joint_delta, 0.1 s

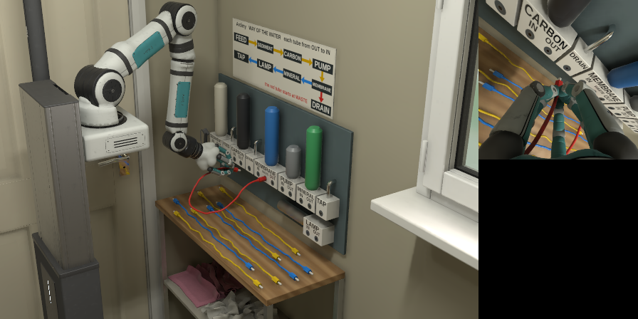R joints -16 58 133 16 -66 104, 543 71 1022, 83 -3 -56, -14 -98 -15, 3, tips 0 -7 144, 7 -1 143, 4 8 145, -6 11 146, -10 -7 146. Torso joints 945. Base. Camera -578 -1834 1956, 48 79 -38, 85 -52 -1

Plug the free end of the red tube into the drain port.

R514525484477474554534t500526478i467510467m478468462r523465461l538518461 B500500500
